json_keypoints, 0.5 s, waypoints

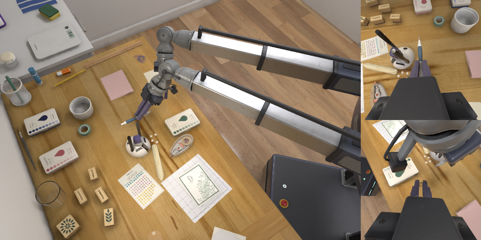R 884 -79 97, -10 63 -77, 99 16 0, 9. L 956 32 89, 43 40 -81, 68 -73 0, 8. Camera 677 580 1047, 10 -51 -86, -97 -23 2
{"right": {"points": [896.2, -153.7, 189.9, 870.3, -80.9, 97.0, 898.5, -76.4, 97.0]}, "left": {"points": [904.2, -15.8, 186.1, 965.6, 22.1, 89.3, 946.4, 42.7, 89.2]}}

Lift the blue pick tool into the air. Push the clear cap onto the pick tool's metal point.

{"right": {"points": [895.0, -151.1, 287.0, 873.6, -79.7, 192.5, 893.3, -76.6, 192.5]}, "left": {"points": [906.4, -14.1, 283.3, 963.6, 25.4, 185.0, 949.9, 40.0, 184.9]}}
